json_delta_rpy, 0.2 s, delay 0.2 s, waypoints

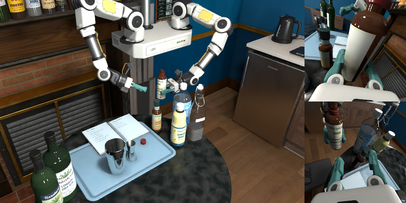R 301 -283 215, 51 74 -44, 84 -29 46, 59. L 291 -161 161, -16 -98 -11, -99 16 0, 43. Camera 1178 -892 840, -66 51 -55, 60 80 1

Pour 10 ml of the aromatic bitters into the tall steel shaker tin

{"right": {"position": {"x": -35.5, "y": 64.6, "z": 3.0}, "rotation": {"roll": 27.1, "pitch": 11.9, "yaw": -4.9}, "grip": 0.88}, "left": {"position": {"x": 0.7, "y": 0.5, "z": -0.5}, "rotation": {"roll": 0.1, "pitch": -0.2, "yaw": 0.8}, "grip": 0.47}}
